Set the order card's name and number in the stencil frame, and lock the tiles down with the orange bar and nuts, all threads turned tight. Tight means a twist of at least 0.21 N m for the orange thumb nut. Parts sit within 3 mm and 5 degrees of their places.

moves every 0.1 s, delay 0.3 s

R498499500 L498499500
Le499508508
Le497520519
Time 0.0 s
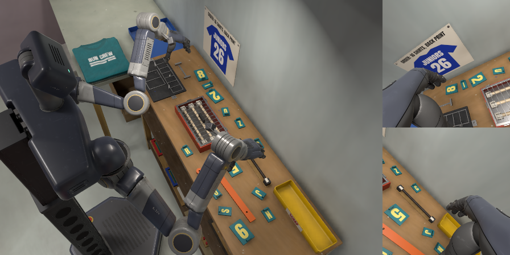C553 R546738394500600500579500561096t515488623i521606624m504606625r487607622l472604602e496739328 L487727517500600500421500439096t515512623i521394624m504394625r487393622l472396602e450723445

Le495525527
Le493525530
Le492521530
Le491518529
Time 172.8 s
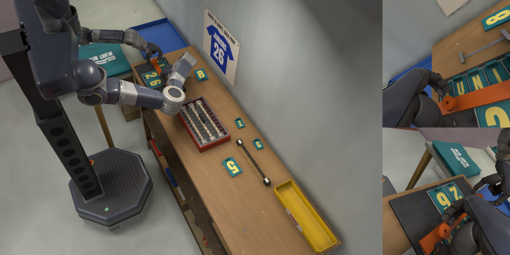C553 R473800547500600500420500560038t515520624i524573625m506573625r490540566l479539559e482736460 L451800592500600500424500435044t515483625i524424626m506424626r490460566l479461560e356763598

L505497513
L501499516
L504499517t499496500
L511499514t499493499e509493508
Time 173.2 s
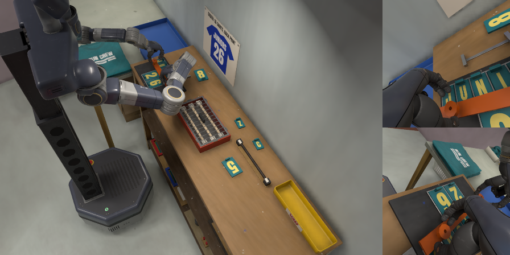C553 R473800547500600500420500560038t515520624i524573625m506573625r490540566l479539559e482736460 L453799595500600500423500436048t516487625i524424626m506424626r490460566l479461560e358762599

L517499506t501491499
L519499496t503490499
L513499486t505492500
L505500479t507497500
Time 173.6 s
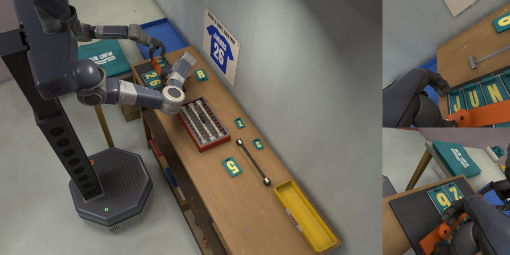C553 R473800547501600500420500560038t515520624i524573625m506573625r490540566l479539559e482736460 L456799601500600500424500435049t511487624i524424626m506424626r490460566l479461560e359760601

L495500479
L487500483t505506501
L481500492t502509502
L480501501t498512502e481500499
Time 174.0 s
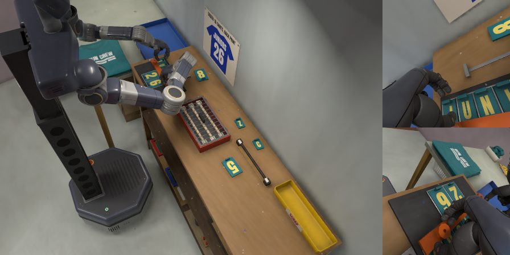C553 R473800547500600500420500560038t515520624i524573625m506573625r490540566l479539559e482736460 L461799596500600500423500436035t515473623i524424626m506424626r490460566l479461560e365760601

L484501511t494512501
L491501519t491509500
L502500520t490503500
L512500516t492497500
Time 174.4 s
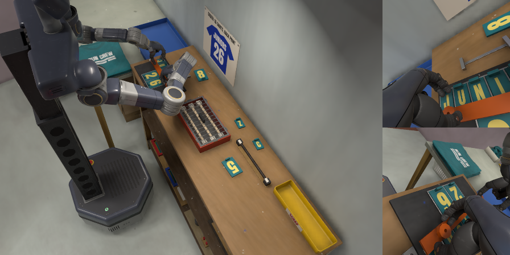C553 R473800546500600500420500560038t515520624i524573625m506573625r490540566l479539559e482736460 L455799594500600500424500436043t524481625i524424626m506424626r490460566l479461560e360762600

L517500505t495493500
L517499496t499490500
L513499487t504489500
L506499480t509490500e511501499
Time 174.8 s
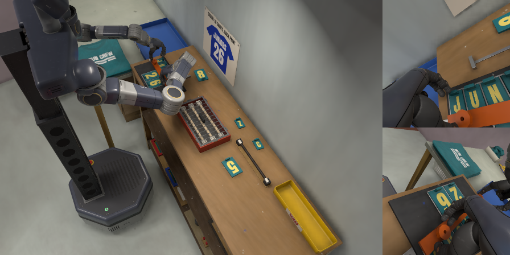C553 R473800547501600500420500560038t515520624i524573625m506573625r490540566l479539559e482736460 L456799601500600500424500435054t511492624i524424626m506424626r490460566l479461560e359760601

L497499477t513495501e502503498
L489500479t514502501e494506495
L483501486t514510503e487506495
L481501493t514519504e483503496
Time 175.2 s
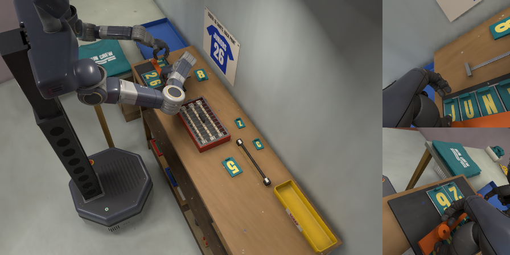C553 R473800547500600500420500560038t515520624i524573625m506573625r490540566l479539559e482736460 L460799598500600501424500436035t505473622i524424626m506424626r490460566l479461560e365760602

L484501501t512528505e485500499
L490501507t507535506e491497501
L499501508t502540505e501496504
L506501507t497542504
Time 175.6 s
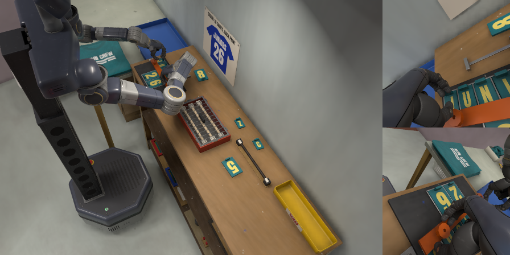C553 R473800547500600500420500560038t515520624i524573625m506573625r490540566l479539559e482736459 L455799597501600501424501435019t519458619i524424626m506424626r490460566l479461560e360761600

L511502500t496541502
L513503492t493537500
L509504483t491532498
L502504476t494528497
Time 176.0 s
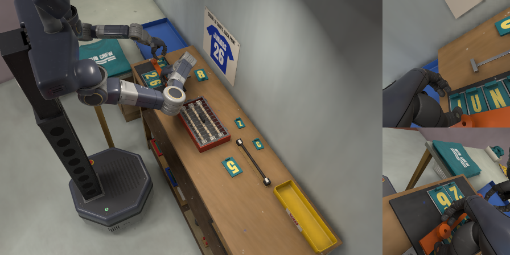C553 R473800547500600500420500560038t515520624i524573625m506573625r490540566l479539559e482736459 L458798602501600501424501435038t527476623i524424626m506424626r490460566l479461560e359760602

L492504473t497526497
L483504474t502523499i500503500m500503500e491506494
L473505477t505509501e481506494
L467507481t505517502
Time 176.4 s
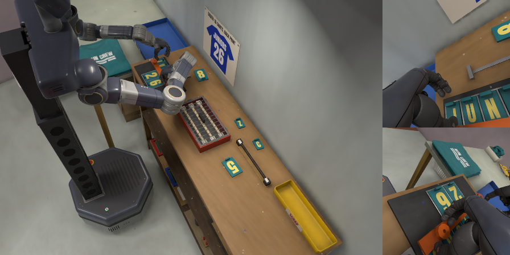C553 R473801547500600500420500560038t515520624i524573625m506573625r490540566l479539559e482736460 L461798599501600501424501435041t511480624i524424626m506424626r490460566l479461560e365760602

L475506486t501516504i500504499m500504499r500500499l500500499
L486503489t498525509i500500499m500500499r499500500l501500500
Lt494539511i500499500m500499500r500500501l500500501
Lt494545510r500500501l500500501
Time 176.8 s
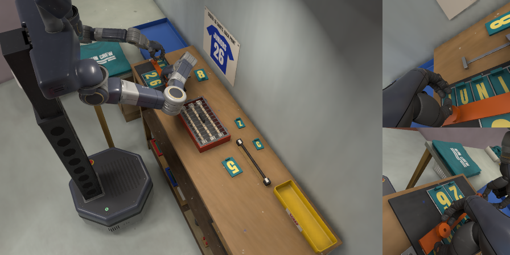C553 R473801547500600500420500560038t515520624i524573625m506573625r490540566l479539559e482736459 L454799594501600501424502435008t520449615i524427626m506427626r490460566l479461560e358762600

Lt493552510
Lt492560508
L492502492t492563505i500497500m500497500
L495503495t494553501
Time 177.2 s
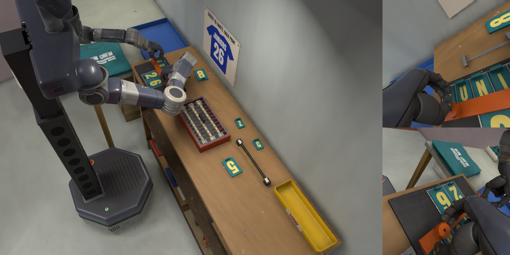C553 R473800547500600500420500560038t515520624i524573625m506573625r490540566l479539559e482736459 L453799594501600501424502435007t520449615i524427625m506426625r490460566l479461560e357762599

L500496500t499508500
L501491500t502479502
L500492499t502475502
Lt502483500
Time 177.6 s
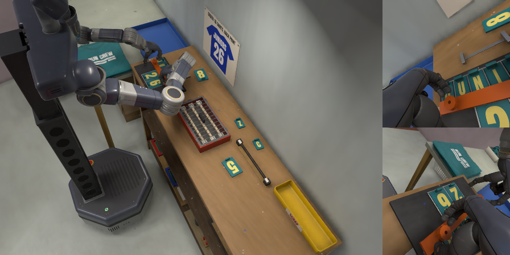C553 R472800546501600500420500560038t515520624i524573625m506573625r490540566l479539559e481736460 L451798592500600500424500435072t512511622i524424625m506424625r490460566l479461560e356762599

L498502499
L499508499
L500510499
L500509499
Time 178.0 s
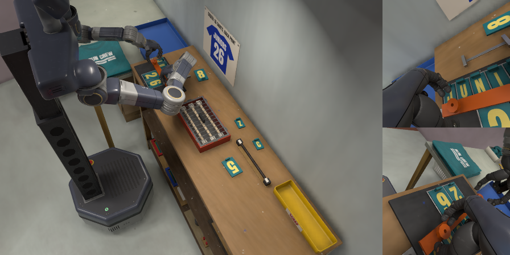C553 R473800547500600500420500560038t515520624i524573625m506573625r490540566l479539559e482736460 L451796592500600500424500435046t515485624i524424625m506424625r490460566l479461560e357761600

L499505499
L499502499
hold
hold
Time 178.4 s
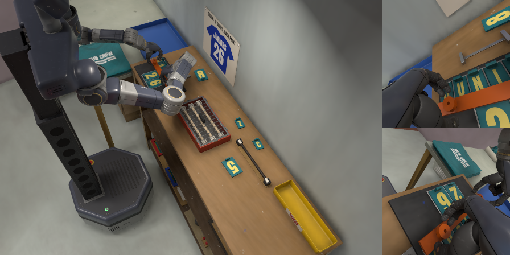C553 R473800547500600500420500560038t515520624i524573625m506573625r490540566l479539559e482736460 L451800592500600500424500435045t515483624i524424625m506424625r490460566l479461560e356763598

R499499499500501500500t500504500i500497500m500496500 L499499499500501500500t500497500i500504500m500504500
R499499499500503500500 L500499499500503500500i500505500m500505500
R500500499500504500500t500504500i500497500m500496500 L500499499500504500500t500496500i500505500m500505500
R500500499500503500500t500504500i500497500m500496500 L499499499500503500500t500496500i500505500m500505500
R499499499500503500500t500504500i500497500m500496500 L499499499500503499500t500496500i500505500m500505500e498495504
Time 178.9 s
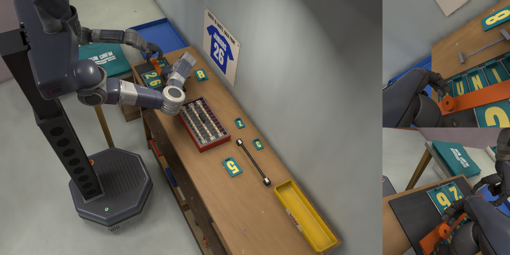C553 R473800547500600500420500560037t515521624i524573625m506572625r490540566l479539559e482736460 L451800592500600500423500436043t515482624i524424625m506424625r490460566l479461560e356763598

R499499499500503500500t500504500i500497500m500496500 L499499499500503499500t500496500i500505500m500505500e498495504
R499500499500503500500t500504500i500497500m500496500 L499499500500503500500t500496500i500505500m500505500
R499500499500503500500t500504500i500497500m500495500 L499500499500503500500t500496500i500505500m500505500
Rt500499500i500497501m500501500 L499500499t500495500i500501500m500505500
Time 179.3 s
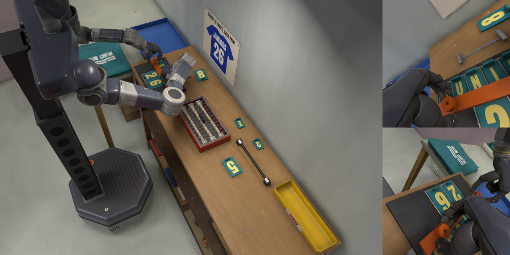C553 R473800547500600500423500564027t515526624i524569625m506567625r490540566l479539559e482736458 L451800592500600500420500440032t515478624i524431626m506431625r490460566l479461560e355761599

Ri500497501 L499500499500501500500t500495500m500501500
Ri500496500 Lt500498500
Rt500502500i500498500m500499500 Lt501487496i499510497m500508496r500500498l500500498
R500499499500503500500t501512497i499494498m500494498r500500499l500500499 L499500499500503500500t502473490i498517495m499515493r500500497
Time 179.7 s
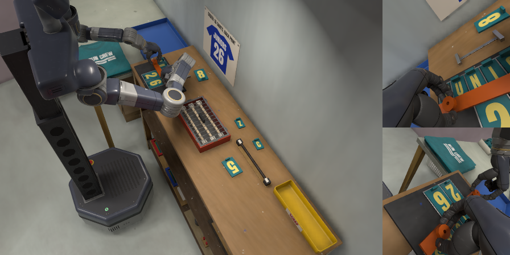C553 R473800547500600500426500567023t515527625i524565625m506565626r490540566l479539559e482736457 L451800592501600500418501443023t515473625i524435626m506436626r490460566l479461560e354760600

R500500499500519500500t502519495i499491497m500491497r500500497l500500497 L500500499500519500500t504463483i497522492m499520490r500500497l501500497
R500500499500536499500t502520493i498490496m500491496l501500497e503494472 L499499498500535501500t503467485i497519493m499517492r500500497l501499497
R500499499500540499500t504523492i498488496m500490496r500500497 L499499498500539500500t501473489i497515495m500513495r500500497
R501499499501537500500t507526491i497487495m499488495r500500497l501501497 L500500497500537500500t499470488i496518494m500514494r500500497l501500498
